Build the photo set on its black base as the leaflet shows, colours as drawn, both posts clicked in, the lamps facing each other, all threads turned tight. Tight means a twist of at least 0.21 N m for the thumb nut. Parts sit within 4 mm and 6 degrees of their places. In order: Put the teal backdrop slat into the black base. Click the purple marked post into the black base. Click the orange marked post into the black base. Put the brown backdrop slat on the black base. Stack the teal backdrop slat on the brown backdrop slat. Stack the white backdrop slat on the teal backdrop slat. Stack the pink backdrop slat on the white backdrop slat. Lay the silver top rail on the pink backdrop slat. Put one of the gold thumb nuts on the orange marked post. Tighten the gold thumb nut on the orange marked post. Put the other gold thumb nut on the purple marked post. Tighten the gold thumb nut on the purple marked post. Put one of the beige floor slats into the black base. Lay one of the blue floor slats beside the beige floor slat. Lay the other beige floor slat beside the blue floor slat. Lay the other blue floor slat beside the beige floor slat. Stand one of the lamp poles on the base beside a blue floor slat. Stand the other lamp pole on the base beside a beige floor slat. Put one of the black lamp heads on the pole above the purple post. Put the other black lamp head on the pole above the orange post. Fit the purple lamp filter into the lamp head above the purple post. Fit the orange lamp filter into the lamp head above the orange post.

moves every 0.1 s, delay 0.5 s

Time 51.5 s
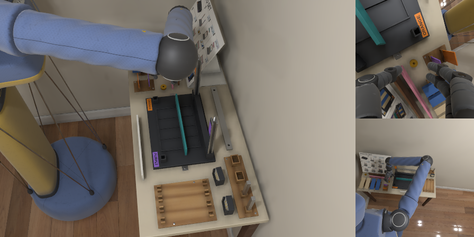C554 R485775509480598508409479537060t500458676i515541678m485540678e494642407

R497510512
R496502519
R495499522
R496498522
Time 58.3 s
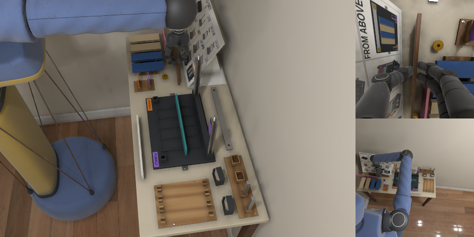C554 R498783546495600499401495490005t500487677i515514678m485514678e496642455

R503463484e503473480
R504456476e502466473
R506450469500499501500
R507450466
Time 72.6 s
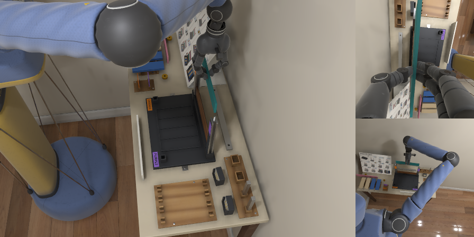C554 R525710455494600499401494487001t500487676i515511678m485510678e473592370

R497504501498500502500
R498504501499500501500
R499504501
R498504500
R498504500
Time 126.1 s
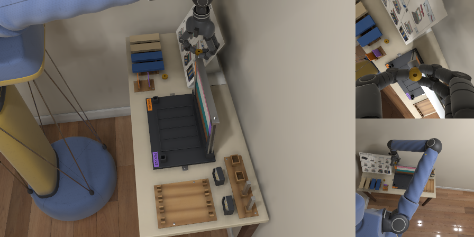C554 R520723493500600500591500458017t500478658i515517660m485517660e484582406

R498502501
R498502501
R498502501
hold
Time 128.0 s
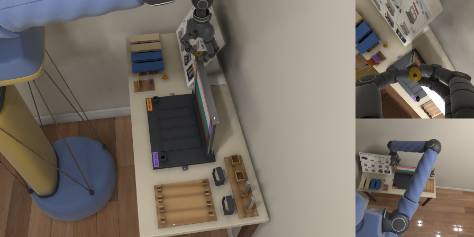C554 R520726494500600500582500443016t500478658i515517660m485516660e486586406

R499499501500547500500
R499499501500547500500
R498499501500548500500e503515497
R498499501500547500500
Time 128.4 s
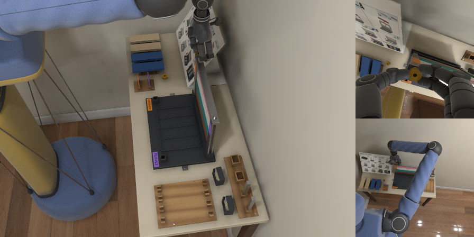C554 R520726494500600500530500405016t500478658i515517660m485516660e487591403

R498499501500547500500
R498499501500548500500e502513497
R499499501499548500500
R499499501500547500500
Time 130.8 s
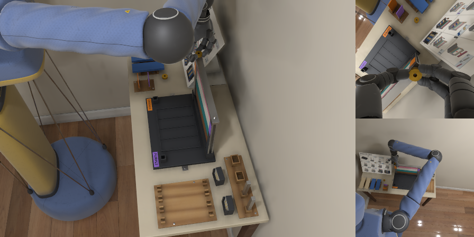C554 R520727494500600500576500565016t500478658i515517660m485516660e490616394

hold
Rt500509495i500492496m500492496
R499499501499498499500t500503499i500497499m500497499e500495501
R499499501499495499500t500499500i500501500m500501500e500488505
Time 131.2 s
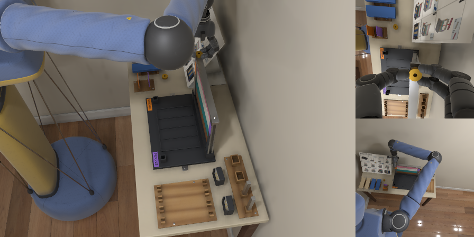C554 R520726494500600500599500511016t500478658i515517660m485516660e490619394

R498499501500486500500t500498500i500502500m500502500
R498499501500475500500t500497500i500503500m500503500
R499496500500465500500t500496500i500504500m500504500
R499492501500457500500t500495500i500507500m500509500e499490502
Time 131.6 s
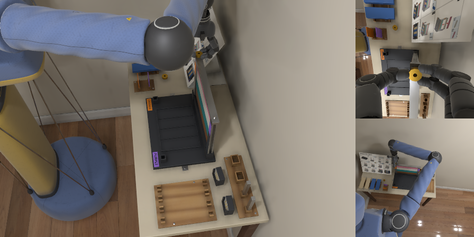C554 R520727494500600500599500511016t500478658i515517660m485516660e490619393

R499492501500453500500t500496500m500509500e499488503
R498496502500453500500t500499500m500505500e499489503
R498498501500453500500t500501500i500501500m500501500e499491503
R499499501500453500500t500502500
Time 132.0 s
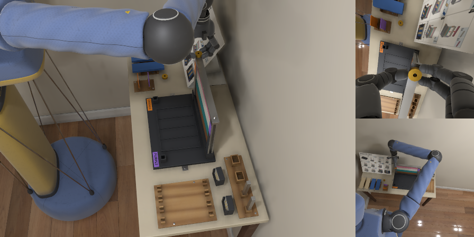C554 R520727494500600500593500538022t500475659i515520660m485519660e490615394

R499499501500453500500m500499500
R499499500500453500500m500499500e499490503
R499498501500452500500
R498498501500451499500
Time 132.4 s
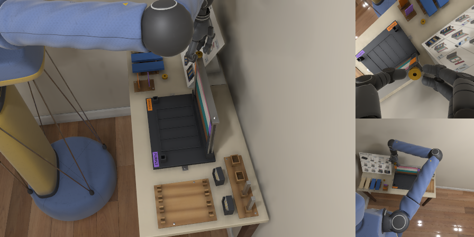C554 R520725494500600500547500588033t500471659i515526660m485527660e489610395

R498498501500451499500e499491504
R499498501500451500500
R499498501500451500500e499490506
R499499501500451500500
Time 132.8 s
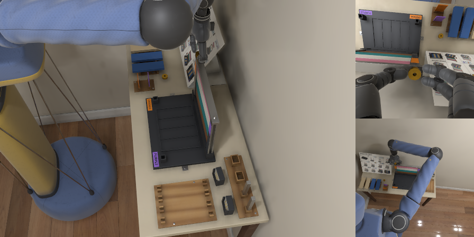C554 R520725494499600500476500597031t500473659i515526660m485526660e489606396

R498498501500451500500e498488506
R498499501500451500500
R499498501500451499500
R498498501500452499500e498489505
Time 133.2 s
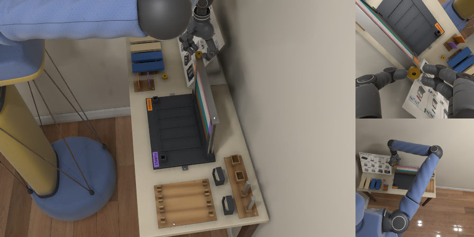C554 R520725494500600500417500556030t500473659i515526660m485526660e488601398

R498498500500452500500
R498498501500451500500e498488507
R499499501500451500500
R499498501500451500500e497487508
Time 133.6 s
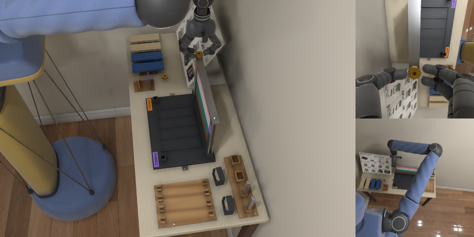C554 R520725494499600500401499484030t500473659i515526660m485526660e487595401

R499499500500451500500
R498498500500451500500
R498498501500451500500e497487509
R499498501500451499500
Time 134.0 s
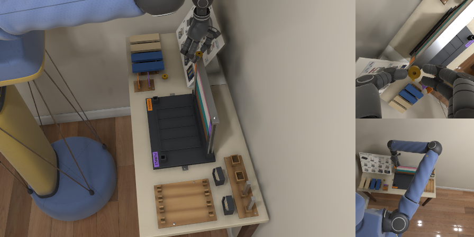C554 R520725494500600500438500421030t500473659i515526660m485526660e486589403

R499498501500451500500
R498499501500451500500e497487511
R499498501500451500500
R499498501500452500500
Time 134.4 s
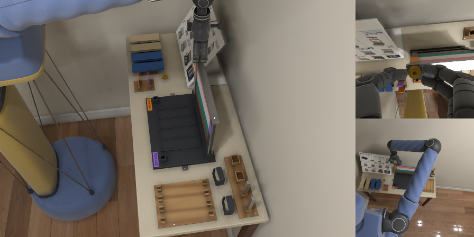C554 R520725494499600500507500400030t500473659i515526660m485526660e485583407

R498499500500468500500
R498498500500487500500
hold
R499499501
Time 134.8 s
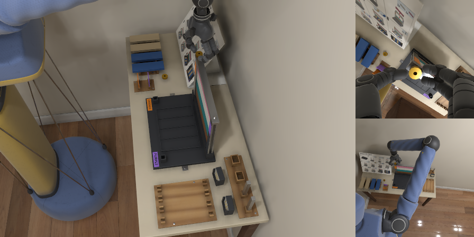C554 R520725494500600500573500432030t500473659i515526660m485526660e483576412

Rt500502500i500497500m500498500
R498499501500502500500t500505500i500495500m500495500
R498498501500503500500i500495500e503509494
R498498501500503500500t500504500i500495500m500495500e504513491
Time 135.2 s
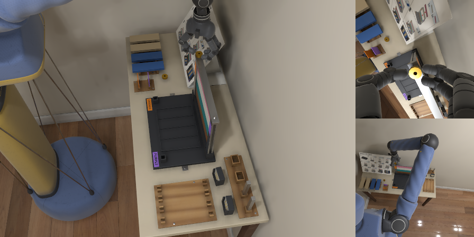C554 R520725494500600500594500465030t500473659i515526660m485526660e481572415

R499499501500504500500t500503500i500495500m500495500e505514491
R499499501500507500500t500498500i500495500m500495500e506518489
R499500501500512500500i500501500m500499500e508524487
R499500501500525500500t500503498i500497498m500498499
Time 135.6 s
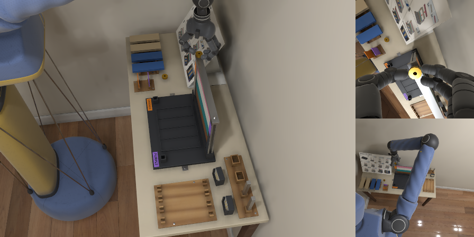C554 R520725494500600500593500463025t500476659i515523660m485523660e481572415

R499499501500540499500t500510495i500495497m500495497
R498499501500548499500t500513493i500490495m500491495
R498499501500550500500t500511494
R498499501500549500500t500512495i500489495m500489495
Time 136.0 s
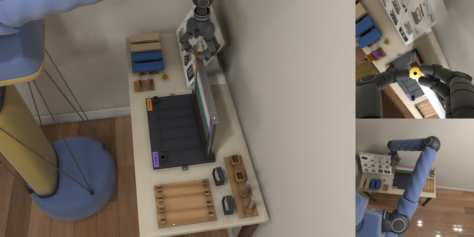C554 R520725494499600500589501455019t500476659i515518660m485518660e483577410

R499499501500549500500e504516495
R498499501500549500500
R498499502500549500500
R498499501500550500500e504517496
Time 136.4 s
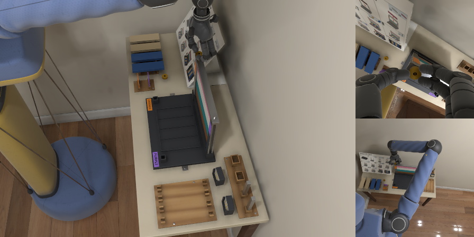C554 R520725494500600500547500412017t500478658i515518660m485518660e485585405

R499499501500548500500
R498499501500544500500e502509497
R498499501500543500500e501504500
R498499501500545500500
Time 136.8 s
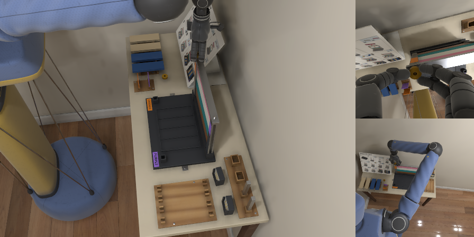C554 R520725494500600500475500403017t500478658i515518660m485518660e487592402

R498499501500546500500e502512496
R499499501500547500500
R499499501500547500500
R498499501500547500500e502513496
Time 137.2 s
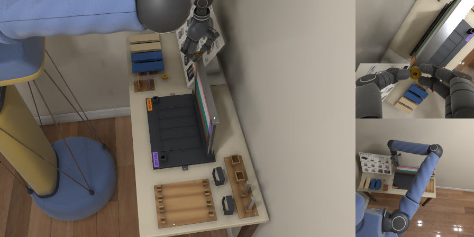C554 R520725494500600500423500436017t500479658i515518660m485518660e488597400

R498499501500548500500
R498499502500548500500
R499499501500547500500e502513498
R499499501500547500500
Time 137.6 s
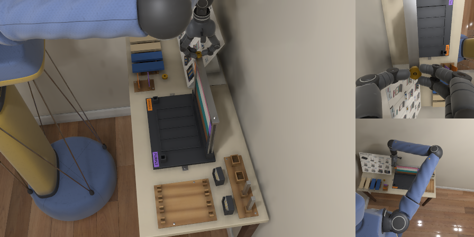C554 R520725494500600500400500508017t500479658i515518660m485518660e488600398

R498499501500548500500e501511496
R498499501500547500500
R498499501500548500500
R499499501500548500500e501510497
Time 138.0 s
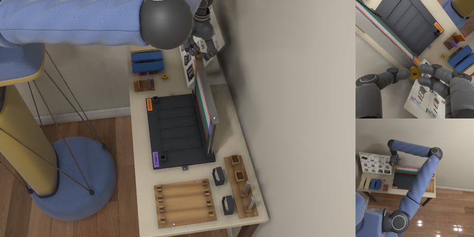C554 R520725494500600500431500572017t500479658i515518660m485518660e489606396

R499499501500547500500
R498499502500547500500
R498499501500548500500e501512498
R499499501500548500500
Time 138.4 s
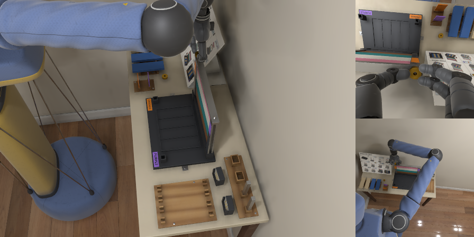C554 R520725494500600500496500600017t500479658i515518660m485518660e489610395

R499499501500546500500e500495503
R498499501500545500500e499490501
R498499501500534500500
R498499501500516500500
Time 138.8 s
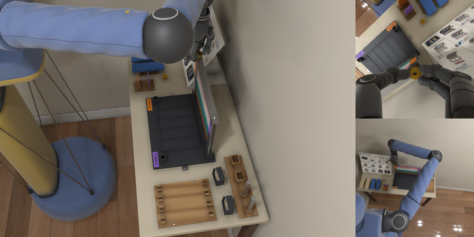C554 R520725494500600500563500578017t500479658i515518660m485518660e490615394

R499499501500504500500
Rt500510495m500490494
Rt500507497i500491495m500492495
R498499501500498500500t500504499i500495498m500496498
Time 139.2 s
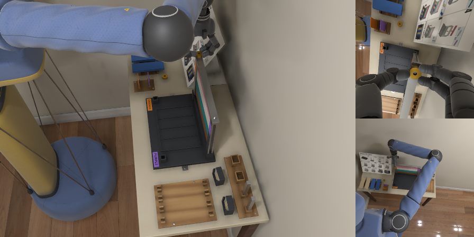C554 R520725494500600500598500522017t500479658i515518660m485518660e490613395

R498499501500497500500t500501500i500500501m500500501e500495503
R498499501500491500500t500499500i500502500m500502500e499489502
R499499501500481500500t500497500i500503500m500503500
R499499501500469500500t500496500i500504500m500504500
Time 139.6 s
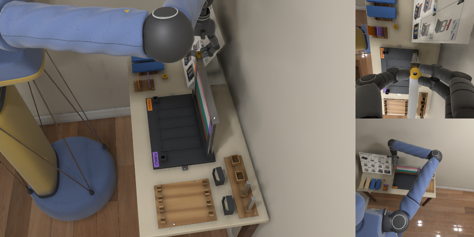C554 R520725494500600500599500514017t500479658i515518660m485518660e490614394

R499499501500459500500t500494500i500506500m500507500
R498499501500453500500e499490503
R498498501500451500500t500498500i500503499
R498498501500451499500t500501500m500501499
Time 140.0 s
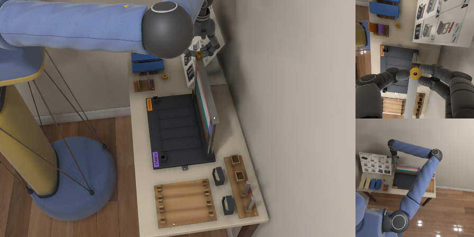C554 R520725494500600500597500524019t500478659i515519661m485519661e489611395

R498498501500451499500e499490504
R499499500499451500500t500501500
R499498501500451500500
R499499500500452500500e498489503
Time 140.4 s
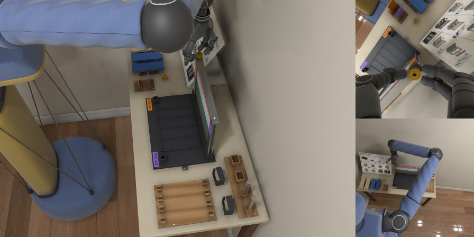C554 R520725494500600500564500577031t500472659i515525661m485526661e489608396

R499498500500451500500
R498498501500451500500
R498499501500452500500e499490506
R499498501500451499500
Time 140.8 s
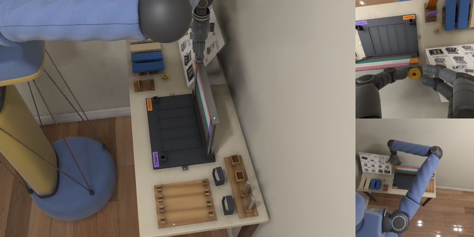C554 R520725494500600500495500600030t500473659i515525660m485526660e489603398

R499498501500451499500
R498499501500451500500e498489507
R498498501500451500500
R498498501500451500500
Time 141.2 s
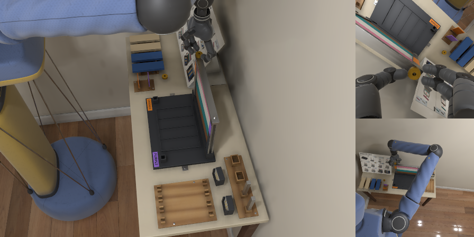C554 R520725494499600500429499570030t500473659i515525660m485526660e488598399

R499498501500451500500e498488508
R499498500500451499500
R498498501500452499500e497487508
R498499501500452500500
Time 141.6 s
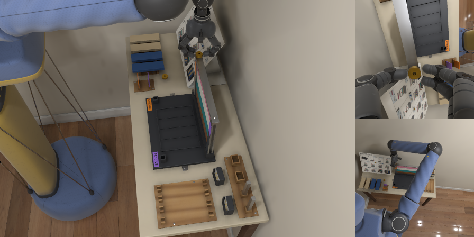C554 R520725494500600500400500504030t500473659i515525660m485526660e487592402

R499498501500451500500e497487510
R499499500500451500500
R499498501500451500500
R498499501500451500500e496487511
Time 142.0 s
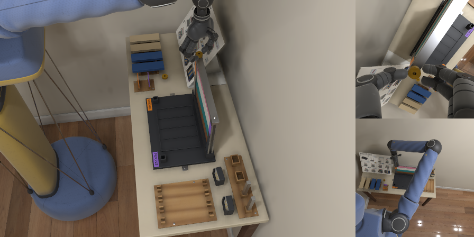C554 R520725494500600500424500435030t500473659i515526660m485526660e485585405

R499498501500451500500
R499498501500452500500
R499498501500451500500e496487512
R498498500500450500500
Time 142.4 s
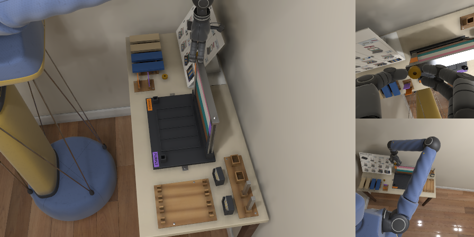C554 R520725494500600500487500401030t500473659i515526660m485526660e484579410

R498498500500451500500
R499498500500465500500
R498499501500484500500e499497506
hold
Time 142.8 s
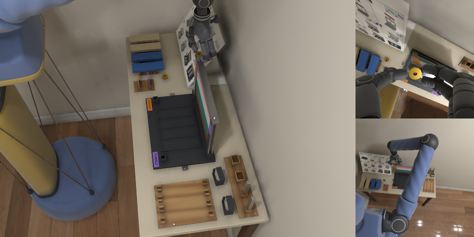C554 R520725494500600500550500413030t500473659i515526660m485526660e482572415

hold
Rt500501500i500499500
R499498501500502500500t500505500i500495500m500495500e504508495
R499498501500503500500e505510492
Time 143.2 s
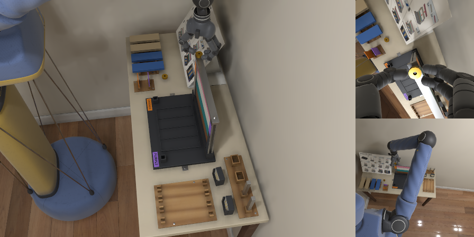C554 R520725494500600500594500466030t500473659i515526660m485526660e479566420

R499499501500504500500t500504500i500495500
R498500501500504499500t500498500i500495500m500495500
R498499501500508499500i500495500m500495500
R498499501500514500500i500499500
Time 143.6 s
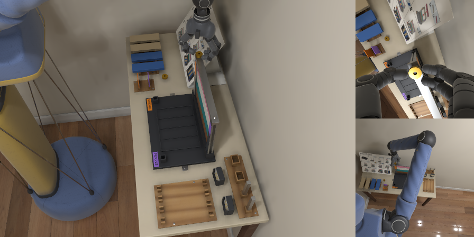C554 R520725494500600500594500466030t500473659i515525660m485526660e479566421

R499499501500528500500i500501500m500495500
R499499501500542500500t500503499i500498499m500499499
R499499501500549500500t500508497i500494498m500496498e507518488
R498500501500550500500t500513494i500490495m500492495
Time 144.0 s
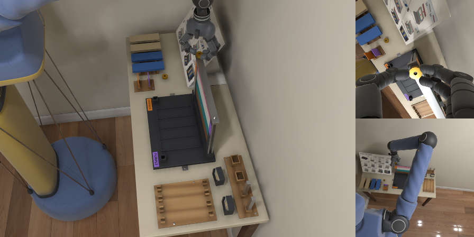C554 R520725494500600500592500460021t500476659i515519660m485520660e480568419

R498499501500550500500t500513494i500489495m500491495
R498499502500549500500t500513494i500488495m500490495e506518490
R498499501500549500500
R498500501500550500500
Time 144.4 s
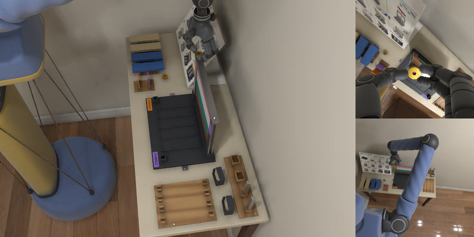C554 R520725494500600500569500428021t500474659i515518660m485517660e481572415

R499500501500550500500e505518492
R499500501500549500500
R498500502500549500500
R498500501500550500500e505519494
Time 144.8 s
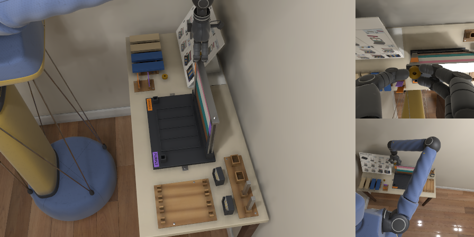C554 R520725494500600500493500400018t500477658i515518660m485517660e484579409

R499500501500549500500
R499500501500549500500e504516494
R499500501500550500500
R498500501500550500500e503516494
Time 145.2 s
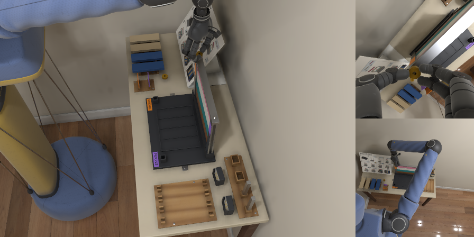C554 R520725494500600500426500432018t500477658i515518660m485517660e485585405

R498500501500549500500
R498500501500549500500e503516494
R498500501500549500500
R498500501500549500500e503515496
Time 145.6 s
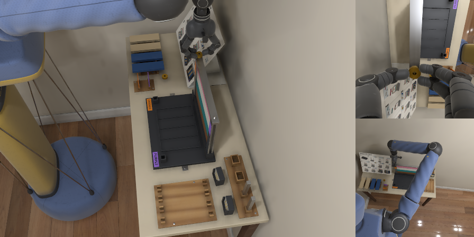C554 R520725494500600500400500490018t500477659i515518660m485517660e487592402

R498500501500548500500
R499500501500547500500e502513496
R499500501500547500500
R498500501500546500500
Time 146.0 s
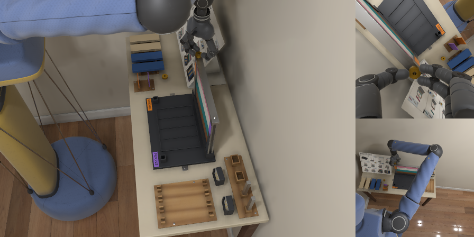C554 R520725494500600500427500568018t500477659i515518661m485517660e488598400

R498500501500547500500e502514498
R499500501500548500500i500487493
R499499501500547500500e501511497
R498499501499547500500
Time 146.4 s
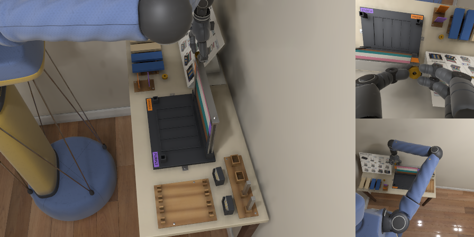C554 R520725494500600500482500598018t500477658i515518661m485517660e489603398

R498499501499548500500
R498499502500547500500e501510497
R498499501500535500500
R498499501500516500500
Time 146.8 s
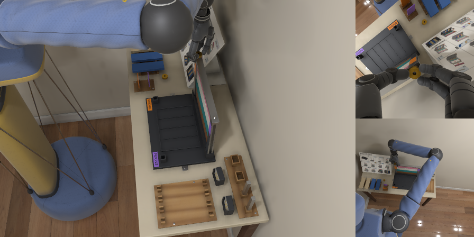C554 R520725494500600501558500581018t500477659i515518661m485517660e489608396

hold
Rt500509496i500490495m500493497
Rt500508496
R499499501500499500500t500504499i500495498m500497499
